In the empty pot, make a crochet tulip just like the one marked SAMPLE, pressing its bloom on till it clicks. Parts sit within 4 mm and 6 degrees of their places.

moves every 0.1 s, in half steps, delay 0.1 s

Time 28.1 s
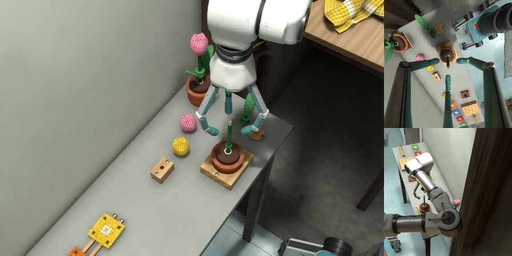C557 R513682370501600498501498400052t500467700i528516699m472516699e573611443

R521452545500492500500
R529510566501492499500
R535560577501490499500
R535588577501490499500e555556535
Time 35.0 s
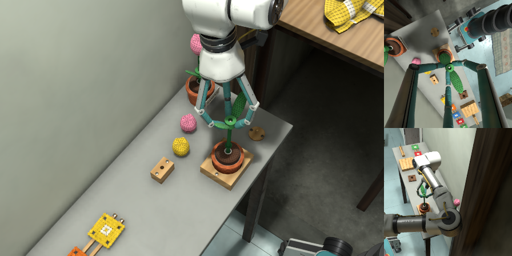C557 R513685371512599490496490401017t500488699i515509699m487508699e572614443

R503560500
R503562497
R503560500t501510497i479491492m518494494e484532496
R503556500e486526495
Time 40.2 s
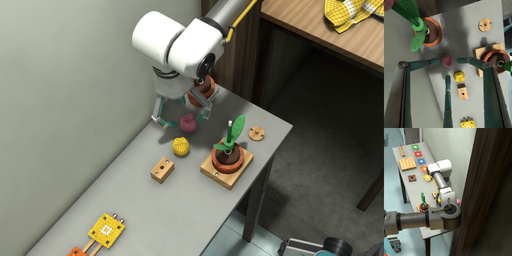C557 R490711395511598514515512402053t500467699i529516700m472516699e559624437

R510546507
R509546508
R507540507
R506532505
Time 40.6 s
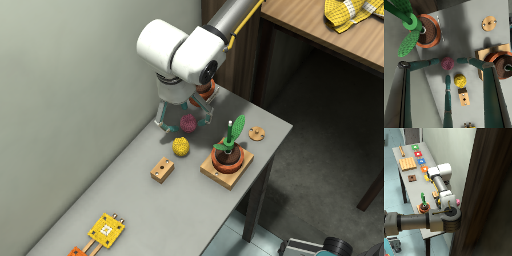C557 R491718396510599514515512402053t500467699i529516700m472516699e560629438

R506522503t500502500i497499500m502499500
R506514503t500507500i492496500m507496500
R504508501t500511500i490494500m510494500
Rt500510500i495497500m504498500
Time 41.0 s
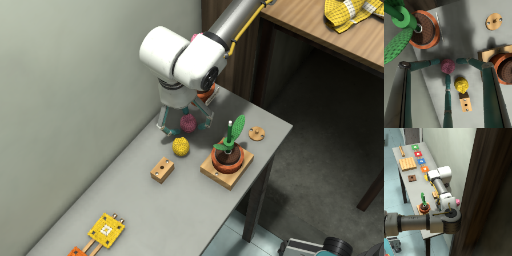C557 R491722396510599514515512402042t500472699i523514700m476514699e560631438

Rt500499500
Rt500508497i486492495m513492496
Rt500519493i474484489m526484490
Rt500520494
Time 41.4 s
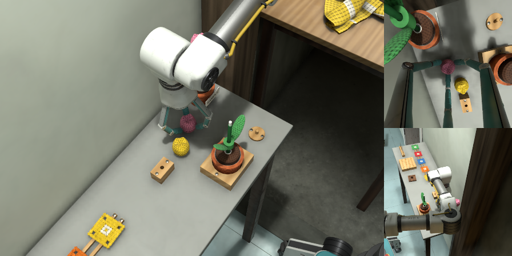C557 R491722396510599514515512402036t500475699i520512700m479512699e560631438

Rt500518495i476486491m524487491
R503494500i475485490m525486490
R503482500t500519494i475484490m526486490
R498462493500502500500m527485489
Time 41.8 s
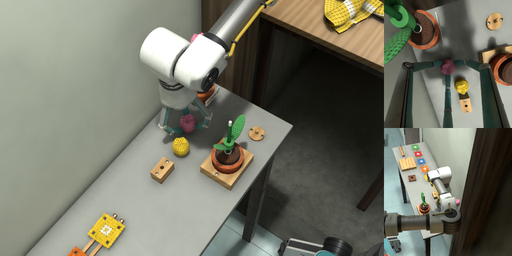C557 R491722396510599514515512402034t500476698i519512699m479512699e560631438

R492442479500504503500t500520494i474483489e477472481
R482426458500506503500i473483489m528484489e465460470
R472412433499506501500t500521494i472483489
R466406416499506501500t500521493i471482488m529483488
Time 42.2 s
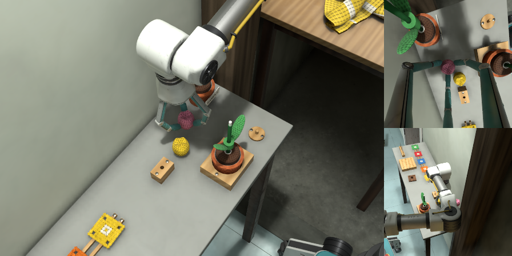C557 R489712392509599513513512402034t500476698i519512699m480512699e557624435

R465402409499506501500t500522493m530483488
R476396412499506501500i470482487m530483487
R495388418499508501500t500523493i470481487m531482487
R522384436499508501500i469481486m532482486e481440465
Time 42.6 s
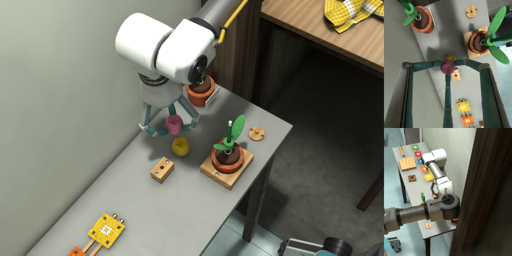C557 R483696378509599512509512401033t500477698i519512699m480512699e550616427

R552384456499508501500t500524492i468480486e505434486
R580390476499506501500m533481486
R599396494497506500500t500525492i467480485m534481485
R603420504497506500500
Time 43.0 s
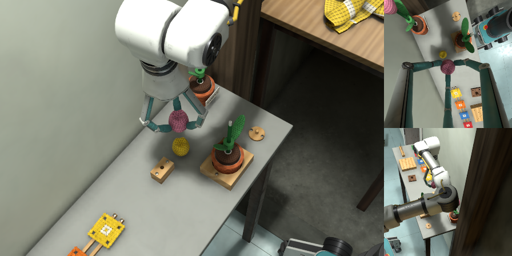C557 R491677370508599512505511401033t500477698i519512699m480512699e555605428

R599454505497508500500
R579490506
R551520504500508500500
R526528502500506500500
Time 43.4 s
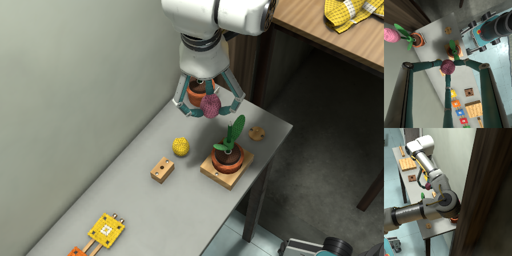C557 R506670371508599510501510401033t500477698i519512699m480512699e563602434

R510524501
R506512500
hold
hold
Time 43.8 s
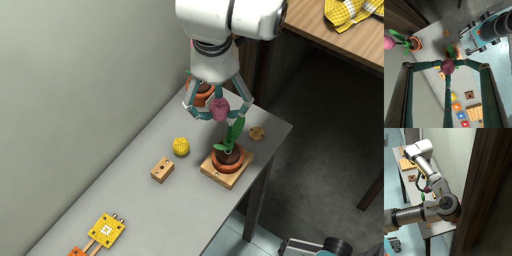C557 R508673371508599510499510401033t500477698i519512699m480512699e563603435

hold
R506500500
R510502498
R514502497499500501500
R517504497
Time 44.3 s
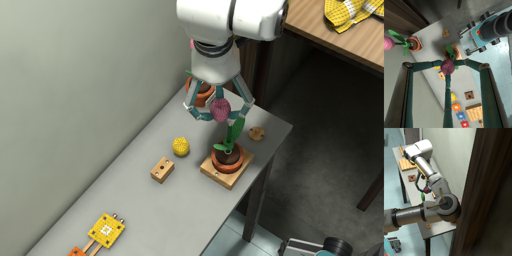C557 R508673371508599510499510401033t500477698i519512699m480512699e563604435

R518504498
R518504498497500500500e499500499
R518502498
R518502498
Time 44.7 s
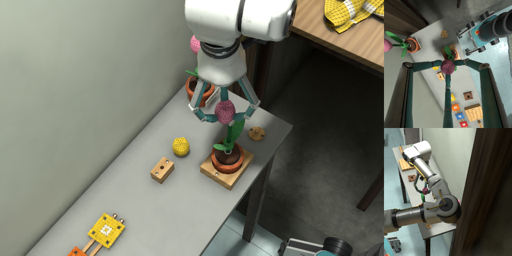C557 R511674370508599509499509400033t500477698i519512699m480512699e564604436

R518502498
R516504498
R511508497
R507512498
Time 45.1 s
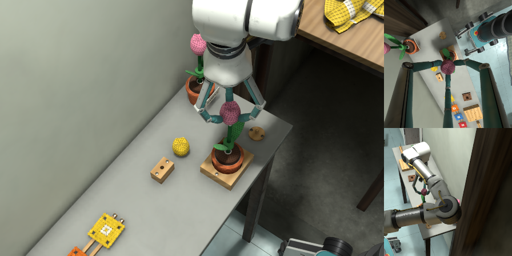C557 R513675370508599509499509400033t500477698i519512699m480512699e566603437

R504516498
R503516500
R504514501
R503514503
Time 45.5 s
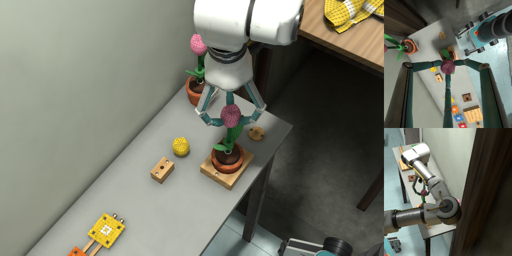C557 R513677370508599509499509400033t500477698i519512699m480512699e565604437

R503514503
R501516501
R503516500
R503518500
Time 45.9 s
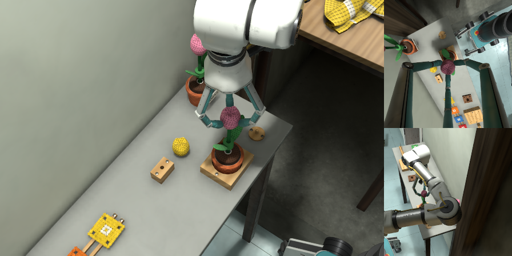C557 R513679370508599509499509400033t500477698i519512699m480512699e565606437

R504520501
R504524501t500524492i468479486
R504526501
R504532501t500525491i466481485m532481486
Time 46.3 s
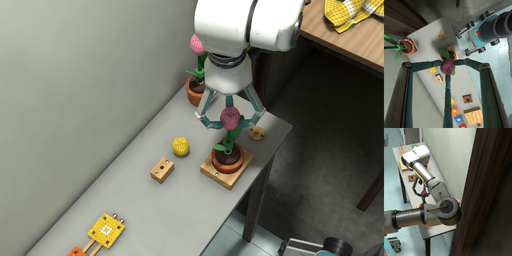C557 R513679370507599509499509400033t500476698i520511698m481511698e565606437

R501502501
R503500503
hold
hold
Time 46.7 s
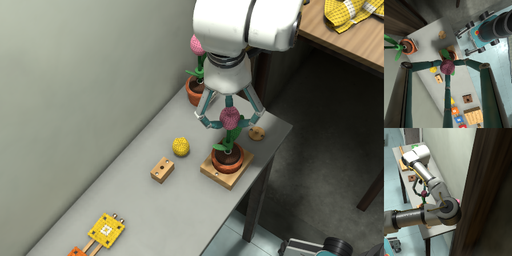C557 R513679370508599509499509400033t500476697i519511698m480511698e565606437

hold
hold
Rt500517496i478487492m523488492
R506502500t500504499i495497499m506497499
Rt500499500i501500500m499500500
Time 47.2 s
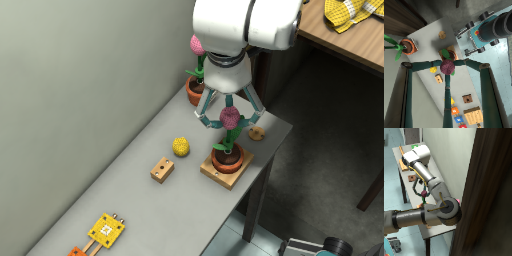C557 R513679370508599509499509400034t500475697i519511698m479511699e565606437

R503500500t500499500i501500500m499501500
R503500500t500499500i501501500m499501500
R503496500t500498500i501501500m499501500
R503486500t500492501i508505501m492505500
R501474499t500489501i510506501m491506500
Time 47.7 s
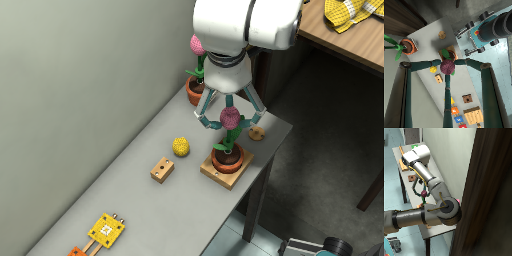C557 R513679370508599509499509400041t500472698i522513698m476513699e565606437

R500452497t500493501
R498434493t500498501i504502500
R497420492t500500501
R497416492e492462479
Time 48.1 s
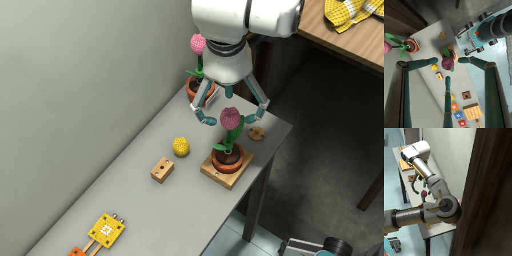C557 R512669369508599509499509400061t500463699i532519699m468518699e565601436

R497430494e494464480
R500446497
R501470499
hold
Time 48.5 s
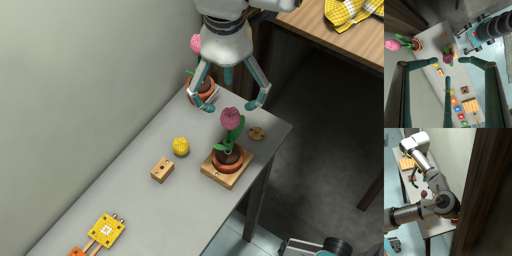C557 R511659368507599509499509400061t500463700i532519699m468518699e566596434

R503496500
hold
hold
hold
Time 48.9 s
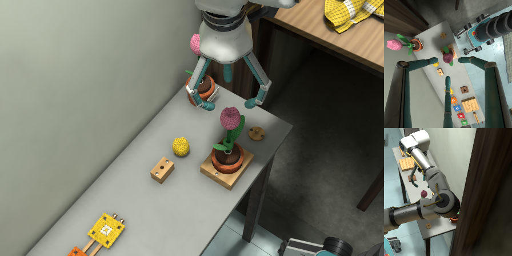C557 R511658368508599509499509400061t500463700i532519699m468518699e566595433

hold
hold
hold
hold
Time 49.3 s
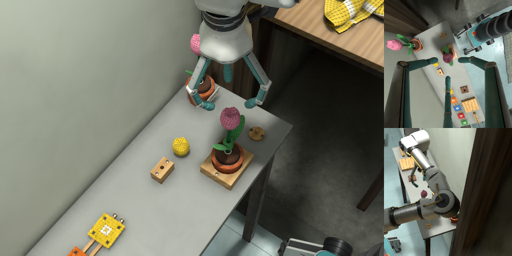C557 R511658368508599509499509400061t500463700i532519699m468518699e566595433

hold
hold
hold
hold
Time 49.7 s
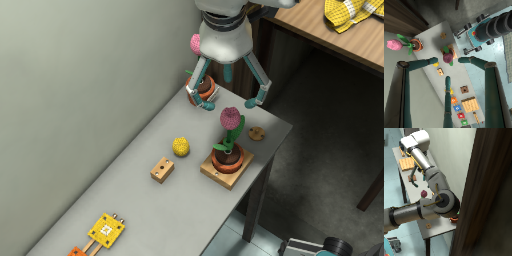C557 R511658368508599509499509400061t500463700i532519699m468518699e566595433

done
